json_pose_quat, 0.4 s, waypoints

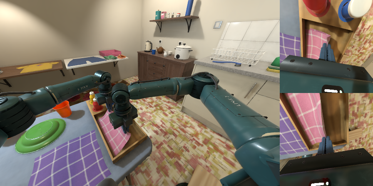R 397 -40 78, -1 0 -100, 34 -94 0, 2. L 565 28 78, 0 1 -100, 34 -94 -1, 2. Base. Camera 114 -25 470, 80 -24 -55, -29 -96 0
{"right": {"position": [0.397, -0.040, 0.078], "rotation": [0.002, 0.985, 0.172, -0.003], "gripper": 0.002}, "left": {"position": [0.565, 0.028, 0.078], "rotation": [0.006, -0.985, -0.174, -0.003], "gripper": 0.002}, "base": [0.000, 0.000, 0.000]}

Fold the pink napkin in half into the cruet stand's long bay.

{"right": {"position": [0.409, -0.074, 0.033], "rotation": [0.002, 0.985, 0.171, -0.002], "gripper": 0.000}, "left": {"position": [0.577, -0.005, 0.033], "rotation": [0.005, -0.985, -0.173, -0.005], "gripper": 0.000}}
